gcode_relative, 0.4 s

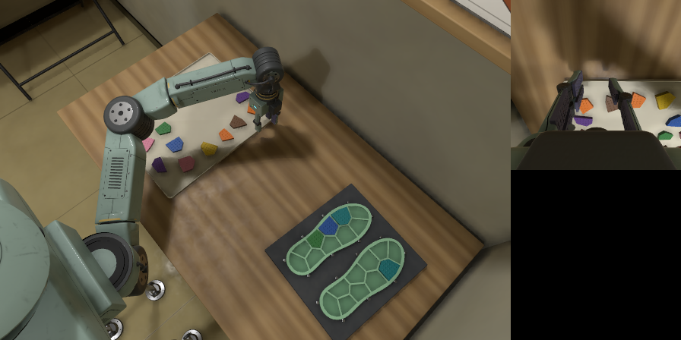R 783 123 65, -1 0 -100, -100 -2 1, 44. Base. Camera 393 -278 962, 27 30 -91, 75 -66 0

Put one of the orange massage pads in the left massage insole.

G91 G1 X17.0 Y75.5 Z-12.3 A-0.3 B0.0 C8.1 S43.6
